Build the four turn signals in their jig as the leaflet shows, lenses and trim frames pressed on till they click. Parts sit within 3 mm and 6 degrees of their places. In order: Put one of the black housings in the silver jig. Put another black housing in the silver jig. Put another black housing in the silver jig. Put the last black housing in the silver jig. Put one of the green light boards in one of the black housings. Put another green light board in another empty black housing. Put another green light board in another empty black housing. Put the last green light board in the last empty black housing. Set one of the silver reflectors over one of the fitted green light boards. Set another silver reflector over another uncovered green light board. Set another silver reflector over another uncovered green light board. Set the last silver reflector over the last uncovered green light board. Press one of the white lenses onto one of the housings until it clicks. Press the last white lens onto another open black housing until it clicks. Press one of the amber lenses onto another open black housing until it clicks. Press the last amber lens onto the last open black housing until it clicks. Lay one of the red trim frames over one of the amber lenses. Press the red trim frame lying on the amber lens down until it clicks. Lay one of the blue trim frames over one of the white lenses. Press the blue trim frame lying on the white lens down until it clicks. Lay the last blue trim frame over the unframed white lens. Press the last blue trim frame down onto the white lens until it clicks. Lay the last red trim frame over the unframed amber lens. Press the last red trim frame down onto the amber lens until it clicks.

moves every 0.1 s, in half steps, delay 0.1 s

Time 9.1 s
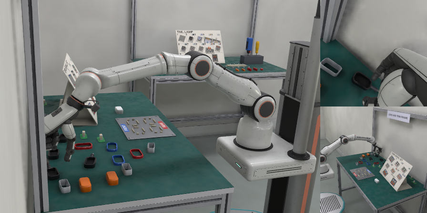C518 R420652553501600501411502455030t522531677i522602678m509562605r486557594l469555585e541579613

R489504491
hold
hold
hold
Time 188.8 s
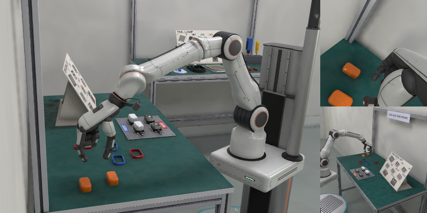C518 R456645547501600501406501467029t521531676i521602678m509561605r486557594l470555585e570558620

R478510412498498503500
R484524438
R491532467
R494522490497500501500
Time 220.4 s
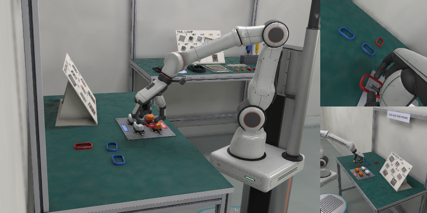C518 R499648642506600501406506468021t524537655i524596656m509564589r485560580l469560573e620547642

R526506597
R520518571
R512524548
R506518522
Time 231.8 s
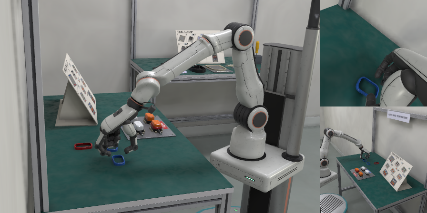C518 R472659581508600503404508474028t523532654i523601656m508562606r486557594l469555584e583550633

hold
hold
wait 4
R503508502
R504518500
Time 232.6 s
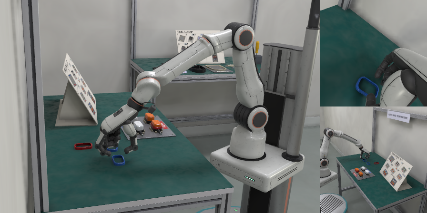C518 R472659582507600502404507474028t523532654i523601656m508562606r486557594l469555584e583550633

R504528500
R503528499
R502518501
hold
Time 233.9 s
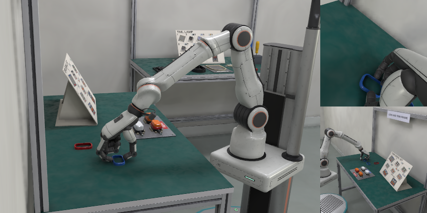C518 R472665581507600502404507474021t524537655i524597657m508562606r486557594l469555584e581550632

Rt500505498r500500496
R502496501t500506498i500495498m500500495r500500496l501501496
R501480503i500495499m501500495r500500496l501501497
R502458505m501500496r500501496l501501497
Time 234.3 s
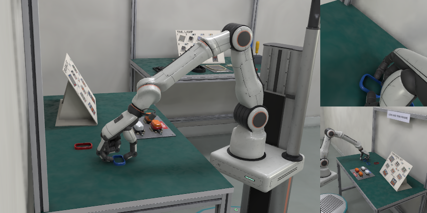C518 R472665582507600502404508474020t524537654i524596656m509561600r486557589l470556580e581550632

R504438525500498500500m500500496r500501496l500501497
R509432546m500500496r500501496l500501497
R514442574498498499500t501506498m500500496r499501496l500501497
R517462592m500501496r499501496l500501497
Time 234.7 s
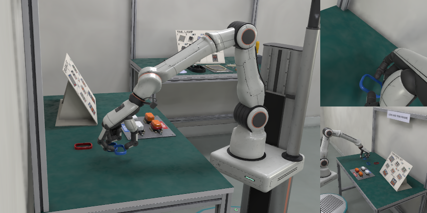C518 R473654587507600502404507473020t524537655i524596656m509562594r486558584l470558576e587548636

R519478602501498498500
R519490605501498498500m500502498r500502498l500501498
R519498605501498498500
R519500605501498498500
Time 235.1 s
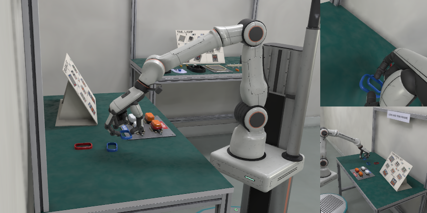C518 R476648608507600502404507472021t524537655i524596656m509563590r486559580l469559573e597546642

R518500606
R520500607503498499500
R519500605
R519500605501498498500
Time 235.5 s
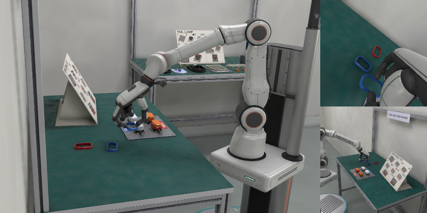C518 R480648630507600502405507470021t524537655i524596656m509564589r486560580l469560572e602546644

R518502599501498498500
R517506592501498498500
R513516567
R508522543
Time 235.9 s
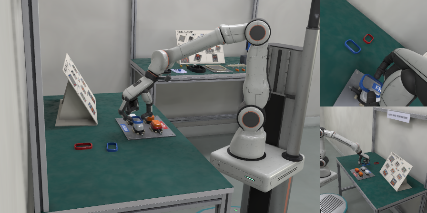C518 R484649652507600501405507469021t524537655i524596656m509564589r486560580l469560572e603546645

R504518518503500499500
R502506505
hold
hold
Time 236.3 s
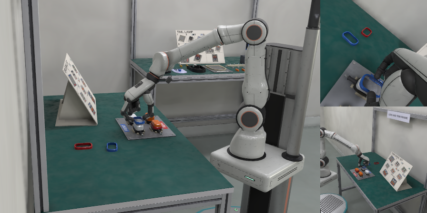C518 R485652658507600502405507469021t524537655i524596656m509564589r486560580l469560572e601546646

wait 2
R501500498
hold
R499500497
hold
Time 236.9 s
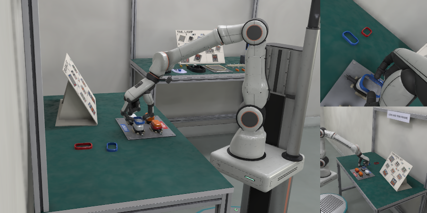C518 R485652658507600502405507469021t524537655i524596656m509564589r486560580l469560572e601546646

hold
hold
R504504497498500499500
R504512497497500498500
R501520498
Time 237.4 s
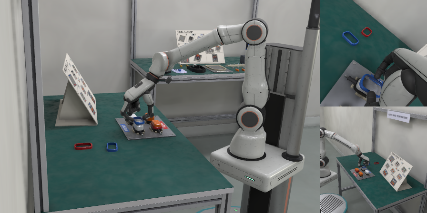C518 R485652658507600502405507469021t524537654i524596656m509564589r486560580l469560572e601546646

R501524498
R501522498
R503518499
R500510500
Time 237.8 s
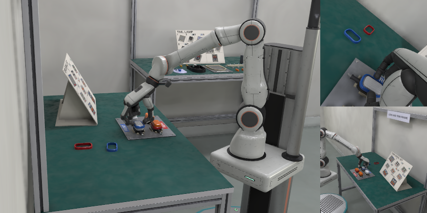C518 R485657657508600501405508468021t524537654i524596656m509564589r486560580l469560572e599546647

hold
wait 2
Rt500503499i500497499
Rt500499500i500499500
Ri500501500
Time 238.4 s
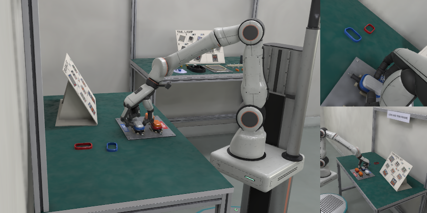C518 R485659657508600501405508469021t524537655i524596656m509564589r486560580l469560572e598546647

Rt500498500i500502500
Rt500498500i500503500
Rt500497500m500499503r500499502l500499502
Rm500499508r500499505l501498505
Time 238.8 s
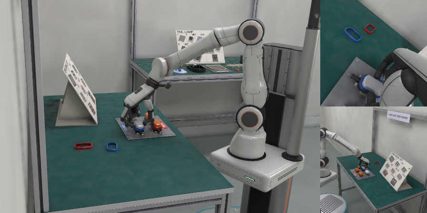C518 R485659657508600501405508469025t524535655i524598656m509564589r486560580l469560572e598546647

Ri500501500m500499508r500499505l502496506
Rm500500509r500498509l501498507
Rm500499508
R503496499500498504500r500499506l500500504
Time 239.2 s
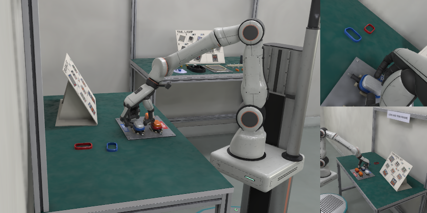C518 R485659657508600501405508469027t524533655i524600656m509562599r486558587l470556579e598546647

R503490499499496511500
R503490499500498512500l501500502
hold
Rm500500501r500500501l500500501
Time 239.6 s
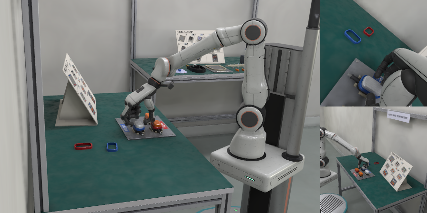C518 R485657657502600501406502467026t524533655i524600656m509561604r486557593l470556583e601546646

R500498500
hold
R500498500t500507500i500495500l501500501
hold
Ri500495500
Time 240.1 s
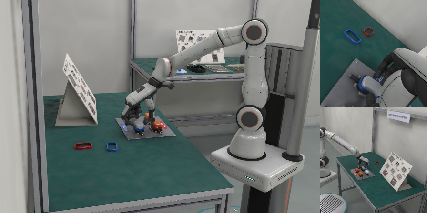C518 R485657657502600501406502467024t524535655i524599656m509561605r486557594l470556584e601546646

Ri500495500
Ri500495500
Rt501501500i501495500
Rt500502500i500500499
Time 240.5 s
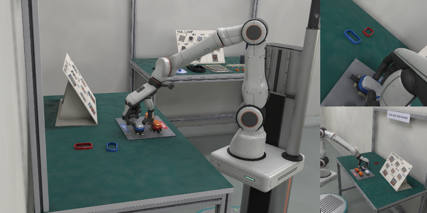C518 R485657657502600501406502467016t524540655i524593657m509561605r486557594l470556585e601546646

Rt500503500
Rt500500499i500497499l500500499
Rt500501499i501494499m500500497r500500497l500500497
Rm500499495r500500496l500500496
Rr500500496l501500496
R502506501t501503499m500500496r500500496l501501496
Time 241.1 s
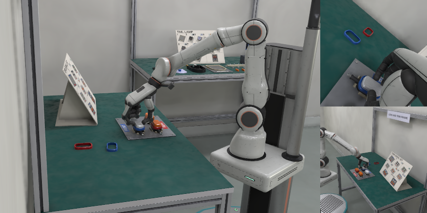C518 R485657657502600501406502467015t524541654i524592657m509561602r486557591l470556582e601546646

R502516501m500501496r500501496
R504528500t500503499l500501498
R504538500m500501497r499502498
R506542501l500500499
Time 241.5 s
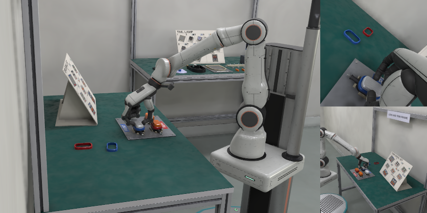C518 R484658657501600501406501467016t524539654i525591655m509562597r486558586l470557578e600546646

R506540501499500497500
hold
hold
R507520499
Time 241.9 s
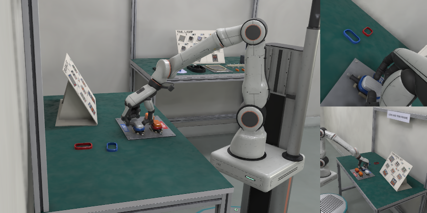C518 R484659657500600500405500468018t524538652i525592654m509562595r486559585l469557577e600546646

R507506499
R506500501
R504496500
hold
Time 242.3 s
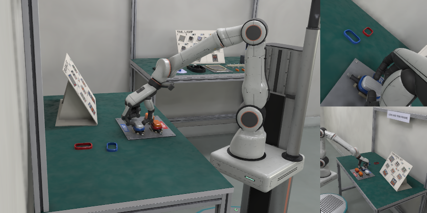C518 R484658657501600500405501467016t524540654i524593656m509562595r486559585l469557577e601546646

Ri501494498
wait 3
Rt500502499
R500498500
hold
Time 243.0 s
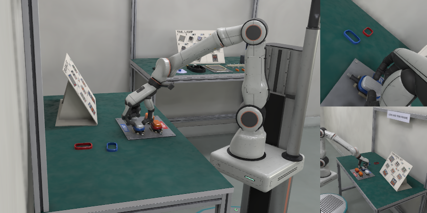C518 R485658657501600500405501467016t524540654i524593657m509562595r486559585l469557577e601546646

hold
R503500499t500503499
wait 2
Rt500501500i500498500
R503498499t500499500i500501500
hold
R500496500t500497500i500502500
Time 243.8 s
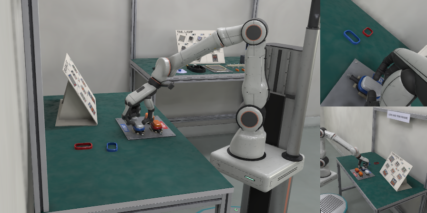C518 R485657657502600500405502468016t524540654i524592657m509562595r486559585l469557577e601546646

R500494500t500497500i500503500
R500492500t499495500i499506500m500500502r500499502l500499502
R498480492t499494501i499507500m500499506r500500503l501498503
R491468479500502500500t500495500m500499507r500501504l501499505
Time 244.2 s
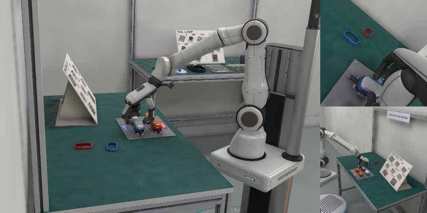C518 R485656657502600500405502468023t523535654i524597657m509562597r486558587l469556578e601546646

R476472452501506498500m500500506r500500503l501500505
R460486423502508497500m500501504r500500503l500500503
R453498403502508497500r500499502l500500502
R451500399501508498500r500499502
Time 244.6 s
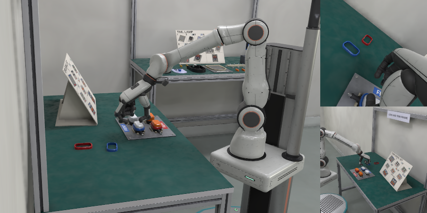C518 R478651645504600501404504472029t524532654i523601657m509562604r486559591l469556583e601546645

R451498399501508498500r500499502
R450500397501510498500r500499502
R453508400500510500500
R456518407498508499500
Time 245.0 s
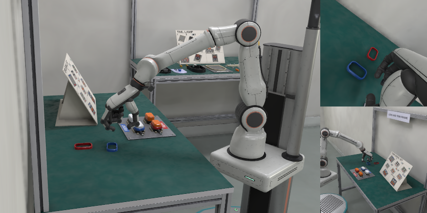C518 R468652623507600502402507479029t524531654i523601657m509562605r486557593l469556584e592547643

R471530433498506499500
R485540464499504502500
R494530485
R499512497
